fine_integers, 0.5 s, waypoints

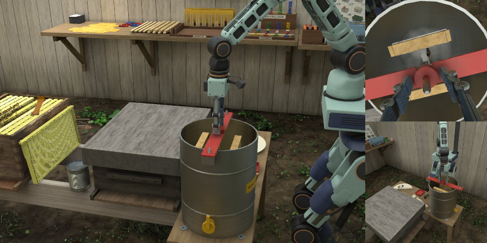R 466 265 391, 0 0 -100, 0 100 0, 58. Base. Camera 232 1605 1000, 24 -88 -40, -97 -25 -2
46644,26453,39124,-71,-31382,-23,5774,0,0,0

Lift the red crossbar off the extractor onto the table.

46637,26452,39096,-81,-31384,-42,3366,5,-17,5
